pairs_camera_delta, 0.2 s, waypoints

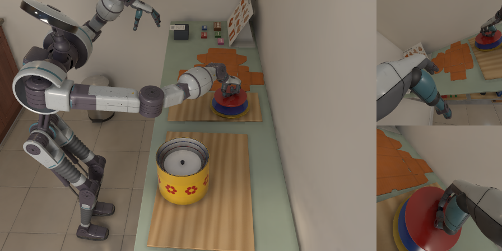R 248 -172 2131, 3 75 67, 90 -31 31, 2, tips 24 40 133, 28 73 135, 9 53 81. L -248 -595 2203, 2 75 66, -95 23 -23, 119, tips 21 14 152, 30 -130 154, 6 -130 154. Base. Camera 1373, -2 -75 -66

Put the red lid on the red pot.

R: position x=+0 y=+0 z=+0 rotation rx=+0.0 ry=+0.0 rz=+0.1 grip=-2 thumb thumb_x=+2 thumb_y=+12 thumb_z=-5 index index_x=+1 index_y=-10 index_z=-5 middle middle_x=+0 middle_y=+1 middle_z=-2 | L: position x=+0 y=+0 z=+0 | base forward=+0 left=+0 turn_left=+0.0
